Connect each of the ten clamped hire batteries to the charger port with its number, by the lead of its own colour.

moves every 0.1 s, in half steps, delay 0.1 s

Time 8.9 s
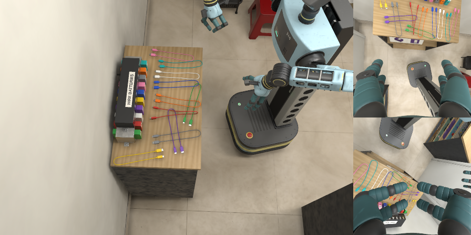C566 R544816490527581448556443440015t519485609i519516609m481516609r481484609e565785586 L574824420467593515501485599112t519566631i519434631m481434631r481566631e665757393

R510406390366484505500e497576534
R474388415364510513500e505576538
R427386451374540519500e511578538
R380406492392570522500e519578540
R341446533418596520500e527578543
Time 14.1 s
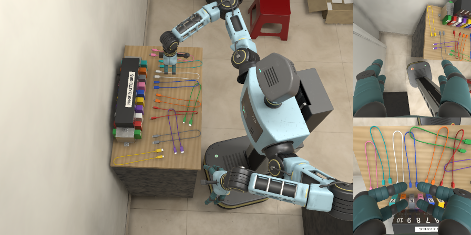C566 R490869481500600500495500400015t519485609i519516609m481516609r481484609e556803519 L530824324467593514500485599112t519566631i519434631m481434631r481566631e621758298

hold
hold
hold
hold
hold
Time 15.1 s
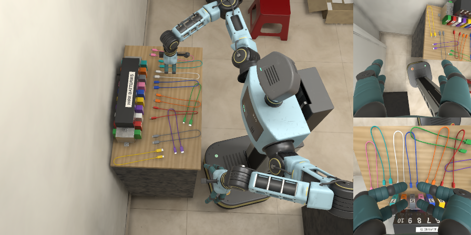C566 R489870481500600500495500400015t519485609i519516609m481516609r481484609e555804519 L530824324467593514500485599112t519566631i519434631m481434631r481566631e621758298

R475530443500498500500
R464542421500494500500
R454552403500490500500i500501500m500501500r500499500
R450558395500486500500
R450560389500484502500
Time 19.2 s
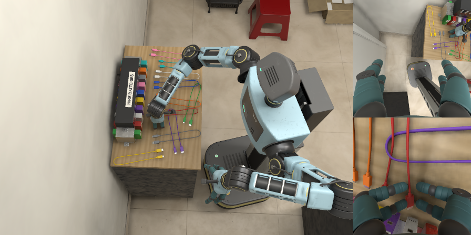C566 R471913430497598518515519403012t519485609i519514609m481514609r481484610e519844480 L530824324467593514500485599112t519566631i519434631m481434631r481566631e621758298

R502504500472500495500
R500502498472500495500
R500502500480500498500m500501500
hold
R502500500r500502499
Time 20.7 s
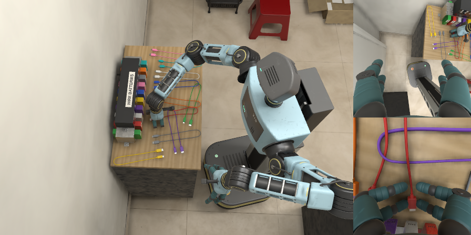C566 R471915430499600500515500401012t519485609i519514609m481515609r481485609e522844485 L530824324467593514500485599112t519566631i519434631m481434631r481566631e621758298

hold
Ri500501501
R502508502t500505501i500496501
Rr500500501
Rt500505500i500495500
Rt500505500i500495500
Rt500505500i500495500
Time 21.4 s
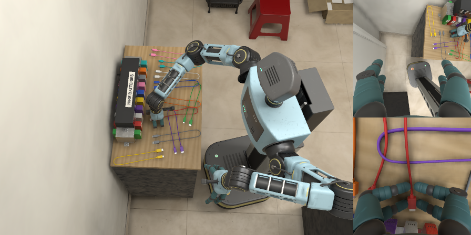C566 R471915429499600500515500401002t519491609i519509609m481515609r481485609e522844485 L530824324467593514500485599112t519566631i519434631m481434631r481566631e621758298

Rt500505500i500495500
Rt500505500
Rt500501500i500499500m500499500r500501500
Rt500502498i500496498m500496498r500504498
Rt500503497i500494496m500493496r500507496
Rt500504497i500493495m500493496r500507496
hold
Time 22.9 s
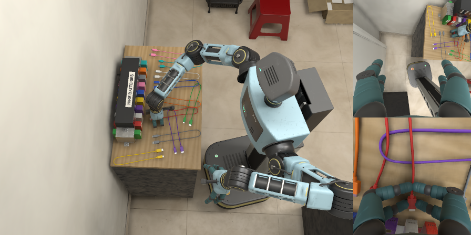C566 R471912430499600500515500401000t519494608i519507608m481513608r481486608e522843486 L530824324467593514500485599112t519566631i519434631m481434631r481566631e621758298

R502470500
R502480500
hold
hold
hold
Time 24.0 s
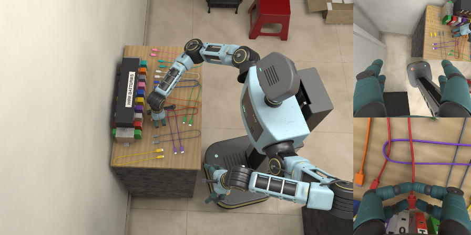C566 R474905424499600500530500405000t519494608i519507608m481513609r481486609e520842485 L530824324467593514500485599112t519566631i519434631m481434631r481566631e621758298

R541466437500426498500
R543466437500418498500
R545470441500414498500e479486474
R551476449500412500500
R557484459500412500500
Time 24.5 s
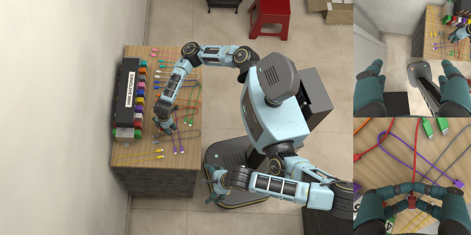C566 R484899410500600500579500438000t519494608i519507608m481513609r481486609e516840480 L530824324467593514500485599112t519566631i519434631m481434631r481566631e621758298

R567492469500412500500
R573500475498412498500
R576508480500414498500
R576516482500416498500
R572534483500420500500
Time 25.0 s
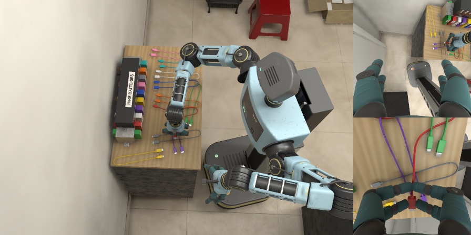C566 R499899405500600500600500499000t519494608i519507608m481513609r481486609e516840479 L530824324467593514500485599112t519566631i519434631m481434631r481566631e621758298

R564550485500426500500
R548562489500444500500
R532562493498464500500
R518554496498482500500
R510540500
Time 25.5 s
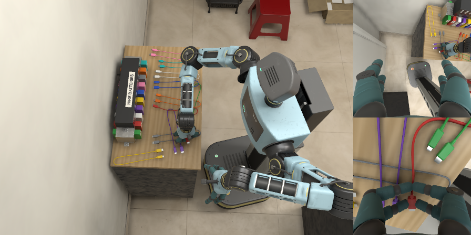C566 R508911402500600500593500537000t519494608i519507608m481513609r481486609e517844477 L530824324467593514500485599112t519566631i519434631m481434631r481566631e621758298

R506522502500498500500
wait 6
R500498500
hold
hold
R500500502
hold
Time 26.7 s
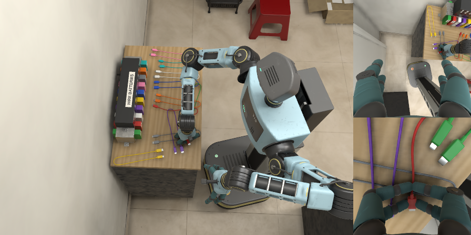C566 R508914402500600500592500538000t519494608i519507608m481513609r481486609e518845476 L530824324467593514500485599112t519566631i519434631m481434631r481566631e621758298

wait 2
Rt500503497i500493495m500493495r500507495
Rt500497499i500500498m500497498r500503498
Rt500491500i500508500m500502500r500498500
Rt500490501i500510501m500504501r500497501
Rt500491501i500509501r500497500
Rt500496500m500503500r500498500
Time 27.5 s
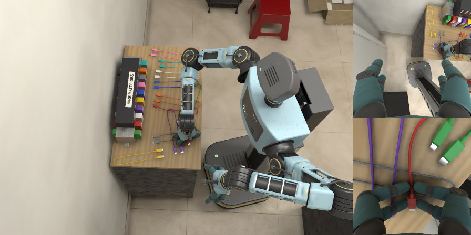C566 R508914402500600500592500538012t519485609i519514609m481516609r481484609e518845477 L530824324467593514500485599112t519566631i519434631m481434631r481566631e621758298

Rt500499500m500501500r500499500
hold
hold
R502498500
R502494500
R502490500
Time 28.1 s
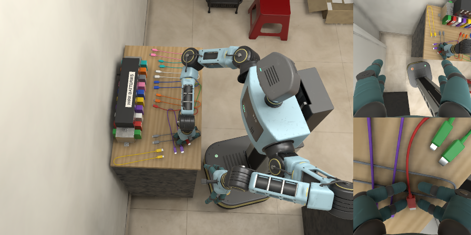C566 R508914402500600500592500538018t519483609i519517609m481518609r481483609e518845476 L530824324467593514500485599112t519566631i519434631m481434631r481566631e621758298

R502478502
R500466502t500501500i500499500m500499500r500501500
R496448508500510500500t500501499i500498499m500498499r500502499
R488432516500526500500t500503498i500495497m500495497r500505497
R473434529500548500500t500501500i500498499m500498499r500502499
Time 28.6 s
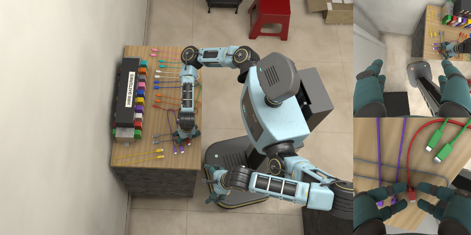C566 R508905403500600500594500533015t519484608i519515608m481516608r481485608e517842479 L530824324467593514500485599112t519566631i519434631m481434631r481566631e621758298

R459450547500566498500t500503499i500496498m500495498r500504498
R449470557500580498500t500499502i500501502m500501502r500499502
R445486561500586500500t500499501r500498502
R447496561500590500500
R447498559502592500500
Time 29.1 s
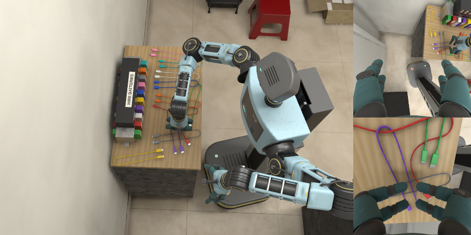C566 R497899414500600499597500476014t519485609i519515609m481515609r481485609e520838487 L530824324467593514500485599112t519566631i519434631m481434631r481566631e621758298

R449500557502594500500m500501500
R451500557502594500500
R451500555500594502500
R451500555500594502500e512488522
R449500557500594500500
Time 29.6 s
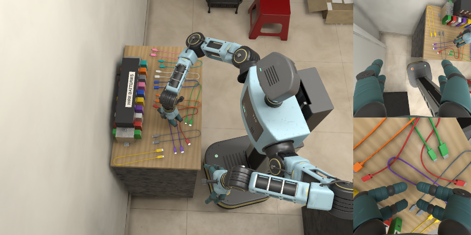C566 R486899426500600500558500419014t519485609i519515609m481516609r481484609e523837493 L530824324467593514500485599112t519566631i519434631m481434631r481566631e621758298

R449498557500594500500
R447498559502592500500
R447500561502590500500
R445500563502584500500
R445500563500578502500
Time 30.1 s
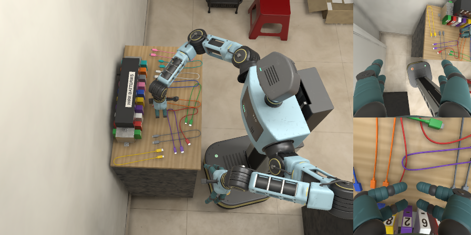C566 R474899439501600500494500400014t519485609i519515609m481516609r481484609e525836496 L530824324467593514500485599112t519566631i519434631m481434631r481566631e621758298

R449500557500560502500
R459498547500540502500
R473498531502522502500
hold
hold
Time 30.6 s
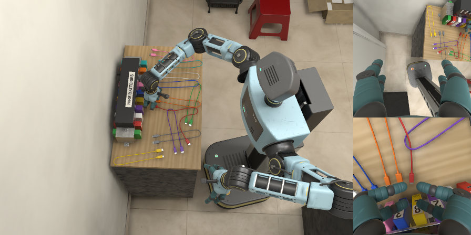C566 R466899448500600500464500407014t519485609i519515609m481516609r481484609e525835496 L530824324467593514500485599112t519566631i519434631m481434631r481566631e621758298

R500500500500500500500
hold
hold
R502498500
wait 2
R504498500
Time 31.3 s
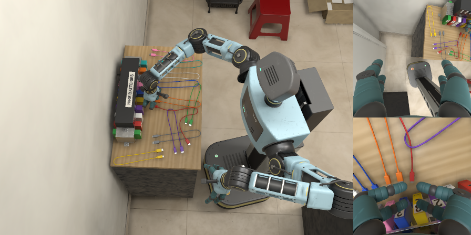C566 R466899448500600500464500407014t519485609i519515609m481516609r481484609e525835496 L530824324467593514500485599112t519566631i519434631m481434631r481566631e621758298

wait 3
R512510494
R522524490
R536546487500502500500
R542560485
R536566487500502502500
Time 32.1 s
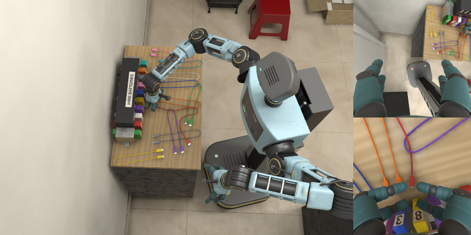C566 R470904447500600500463500407014t519485609i519515609m481516609r481484609e527837497 L530824324467593514500485599112t519566631i519434631m481434631r481566631e621758298

R522560490
R510546496
R504532500
R502518500
hold
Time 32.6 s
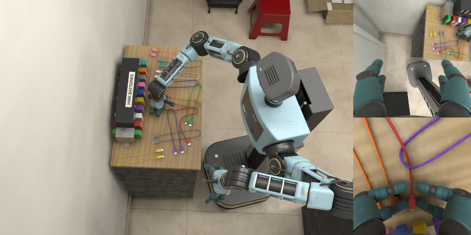C566 R473915445500600500463500407014t519485609i519515609m481515609r481485609e528840495 L530824324467593514500485599112t519566631i519434631m481434631r481566631e621758298

Rt500504500i500496500m500495500r500505500
hold
Rt500504501i500496501
Rt500504501i500496501m500501501r500498501
Rt500504501i500496501
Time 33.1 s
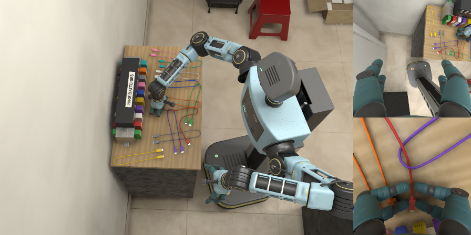C566 R473915445499600500463500407005t519489608i519511608m481513609r481487609e528840495 L530824324467593514500485599112t519566631i519434631m481434631r481566631e621758298

Rt500504501i500496501
Rt500504501i500496501r500499501
Rt500504501i500496501
Rt500505500i500495500
Rt500501499i500498499m500498499r500502499
Rt500502498i500496497m500495498r500505498
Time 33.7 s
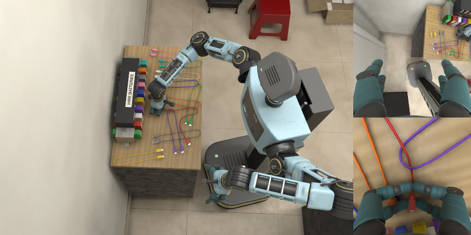C566 R473915445500600500463500407000t519494609i519507609m481514609r481486609e528840495 L530824324467593514500485599112t519566631i519434631m481434631r481566631e621758298

R502508502500500500500t500504497i500493495m500493496r500507496
Rm500493496
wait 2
R502498500t500505497i500491495m500493496r500508496
R502490500i500491494m500492495r500508495
R502478500
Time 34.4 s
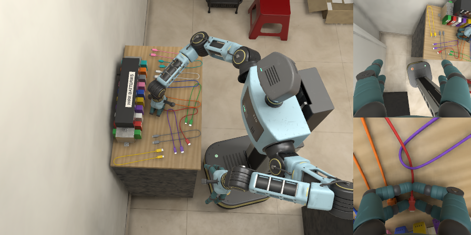C566 R473915445500600500463500407000t519494609i519507609m481512608r481488608e528840495 L530824324467593514500485599112t519566631i519434631m481434631r481566631e621758298

R502468500t500506496
R504464502
R504468500
R502480500
hold
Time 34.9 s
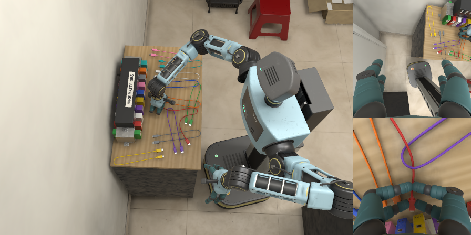C566 R473909445500600500463500407000t519494609i519507609m481512608r481488608e528838497 L530824324467593514500485599112t519566631i519434631m481434631r481566631e621758298

hold
hold
hold
R500496484500496500500
R497494464500490502500
R493492436502476504500e471508463
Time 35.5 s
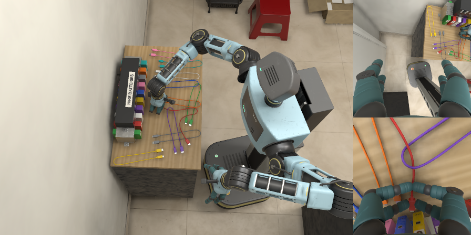C566 R473908444500600500464500407000t519494609i519507609m481512608r481488608e527839496 L530824324467593514500485599112t519566631i519434631m481434631r481566631e621758298

R490490416502464506500
R486488396502456508500
R482488390502456508500
R478494398500468506500
R472502415
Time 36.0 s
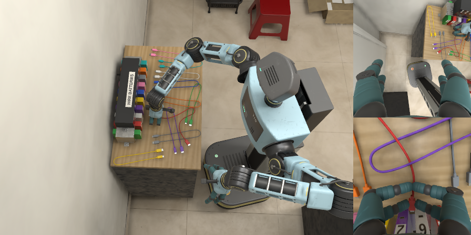C566 R470906424495600501490500400000t519494609i519507609m481512608r481488608e518842482 L530824324467593514500485599112t519566631i519434631m481434631r481566631e621758298

R471512447
R473516473
R482512494
R492506500
hold
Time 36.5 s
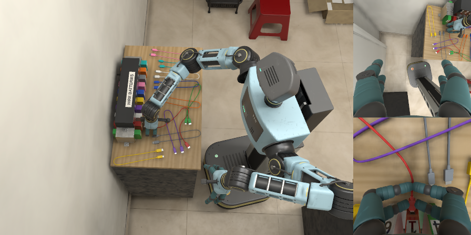C566 R464909415495600500495500400000t519494609i519507609m481512608r481488608e515843474 L530824324467593514500485599112t519566631i519434631m481434631r481566631e621758298

hold
hold
R498500500t500507495i500489492m500490493r500510493
R494502500500498502500t500507494i500489491
R492502500m500489492r500511492
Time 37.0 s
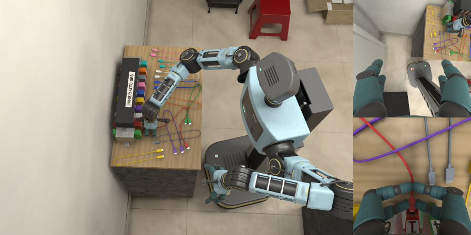C566 R464909415495600500495500400000t519495609i519507609m481511608r481488608e515843473 L530824324467593514500485599112t519566631i519434631m481434631r481566631e621758298

R492500500
R492498502
R492498502
R492498502
R492500502
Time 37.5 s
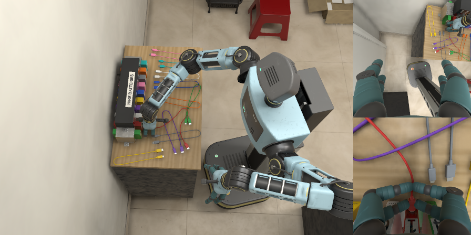C566 R462909415494600500496500400000t519495608i519506608m481511608r481488608e515843472 L530824324467593514500485599112t519566631i519434631m481434631r481566631e621758298

R492500502
hold
hold
hold
R492500502t500509493i500487489m500487490r500513490
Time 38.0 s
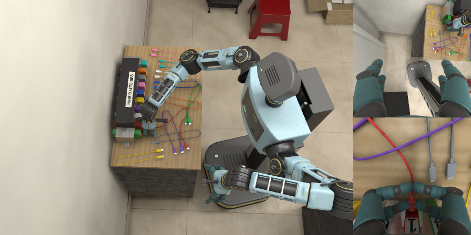C566 R461909415493600500496500400000t519495608i519506608m481511608r481488608e515843472 L530824324467593514500485599112t519566631i519434631m481434631r481566631e621758298

R490500502t500512489i500481482m500482484r500518484
R488500502t500513488i500481481m500481483r500519483
R488500502i500481481
R488502502r500519483
R488502502
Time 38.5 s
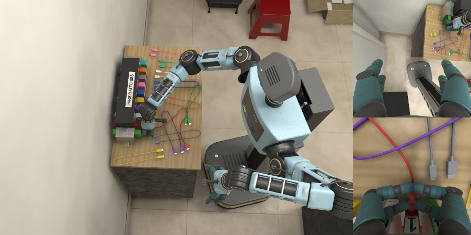C566 R460909415493600500496500400000t519495608i519506608m481510608r481488608e514843471 L530824324467593514500485599112t519566631i519434631m481434631r481566631e621758298

R486502502
hold
R488502502
hold
hold
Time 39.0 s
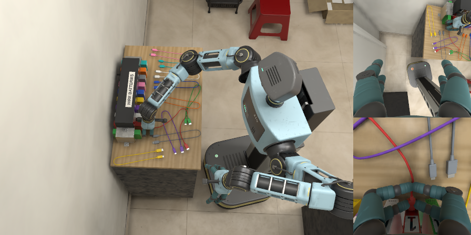C566 R460909415493600500496500400000t519495608i519506608m481510607r481488608e514843471 L531824324466593514500485599112t519566631i519434631m481434631r481566631e621758298

R492502502t500511490i500483483m500483485r500518485
R496502502t500503495i500492491m500490492r500511492
R500500500t500494500i500504499m500500499r500501500
R502500500t500491501i500509501m500504501r500498501
Rt500491502i500510502r500498501
R504500500i500506502m500503502
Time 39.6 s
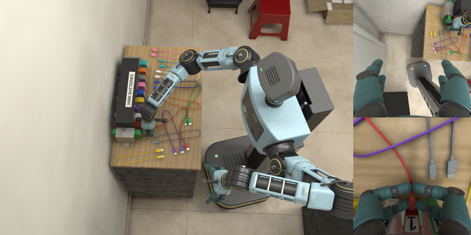C566 R460909415493600500495500400006t519488608i519511608m481513608r481486608e514843471 L530824324467593514500485599112t519566631i519434631m481434631r481566631e621758298

R506496500t500498501r500499501
R508490500m500500501
R514478500t500501500
R522466498500498500500t500499500i500501500m500501500r500499501
R536458489502480498500t500499500r500499500
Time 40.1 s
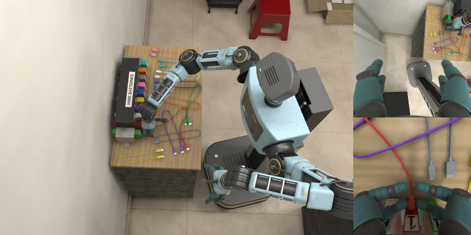C566 R461907415494600500496500400013t519485609i519515609m481515610r481485610e515842473 L530824324467593514500485599112t519566631i519434631m481434631r481566631e621758298

R548454479502458498500
R553462465500434498500
R553474459500418496500
R551488453502406496500
R547494453502402496500e486488480
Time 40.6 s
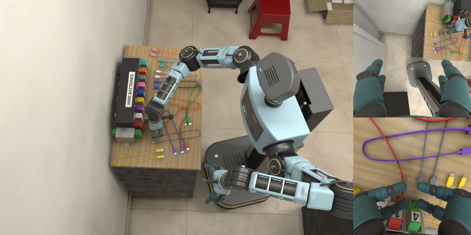C566 R471900409495600498535500406015t519484609i519515609m481516610r481484610e514840474 L530824324467593514500485599112t519566631i519434631m481434631r481566631e621758298

R543498455502400496500
R543498455502398496500
R543500455502398498500
R543500455502398498500
R543500453502398498500
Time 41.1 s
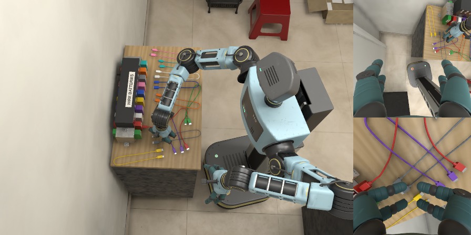C566 R481899398499600498590501457015t519484609i519515609m481516610r481484610e511839469 L530824324467593514500485599112t519566631i519434631m481434631r481566631e621758298

R545498451502400498500
R547498449502406500500
R547498451502418500500
R543498457502438500500
R535500465500460500500
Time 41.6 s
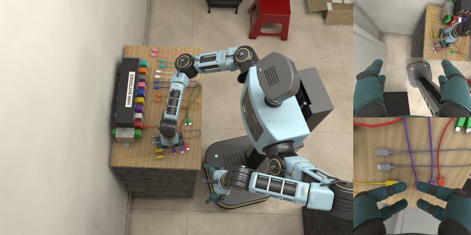C566 R490899388500600500597500524015t519484609i519515609m481516610r481484610e509838461 L530824324467593514500485599112t519566631i519434631m481434631r481566631e621758298

R522500478500480500500
hold
hold
hold
hold
hold
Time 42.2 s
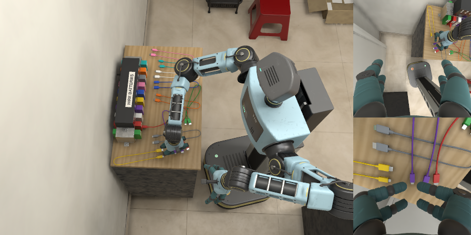C566 R493899384500600501593500537015t519484609i519515609m481516610r481484610e509838458 L530824324467593514500485599112t519566631i519434631m481434631r481566631e621758298

hold
R500500504
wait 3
R498510510
R494524520
R489544534498498500500
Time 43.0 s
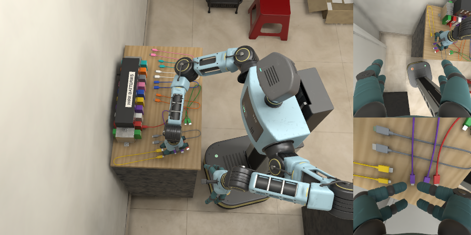C566 R493901385500600501593500537015t519484609i519515609m481516610r481484610e509839459 L530824324467593514500485599112t519566631i519434631m481434631r481566631e621758298

R487560540
R489564534
R496560520
R500546508
R502532502
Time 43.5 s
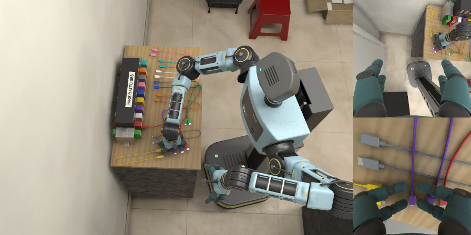C566 R491914391500600500593500537015t519484609i519515609m481516610r481484610e512843463 L530824324467593514500485599112t519566631i519434631m481434631r481566631e621758298

R502516502
hold
Rt500505500i500495500m500495500r500505500
hold
hold
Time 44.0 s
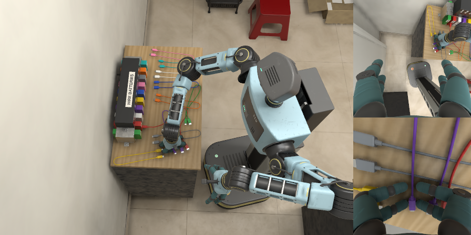C566 R491915391500600500593500537008t519488608i519512608m481513608r481487608e512843462 L530824324467593514500485599112t519566631i519434631m481434631r481566631e621758298

Rt500504501i500496501m500501501r500499501
Rt500504501i500496501
Rt500504501i500496501
Rt500504501i500496501
Rt500504501i500496501
R502508502t500503500i500495500
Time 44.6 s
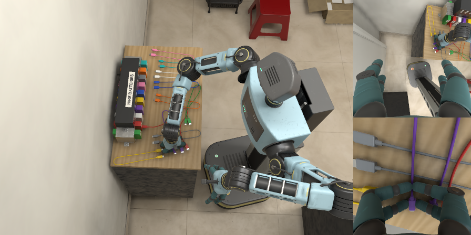C566 R491915391500600500593500537000t519494609i519507609m481514609r481486609e512843462 L530824324467593514500485599112t519566631i519434631m481434631r481566631e621758298

Rt500501499i500498499m500497499r500503499
Rt500503497i500495496m500495497r500505497
Rt500504497i500493495m500493496r500507496
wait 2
R502500502t500505497m500493496r500507496
R502490502i500492495m500492496r500508496
